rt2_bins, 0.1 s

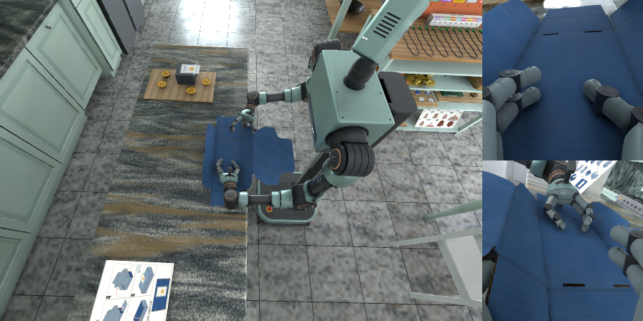R 387 -113 938, 25 96 -10, 91 -20 37, 98, tips 0 -60 145, 12 55 147, -12 55 146. L 461 43 898, 14 -94 -32, -98 -9 -16, 42, tips 0 30 146, 12 -29 146, -12 -30 147. Base. Camera 411 539 1910, -2 -45 -89, -100 -2 3

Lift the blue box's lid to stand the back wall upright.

0 132 127 127 130 142 128 88 128 129 128 128 128 128 128 128 128 128 128 128 128 128 128 165 128 128 128 128 128 128 128 128 128 128 128 128
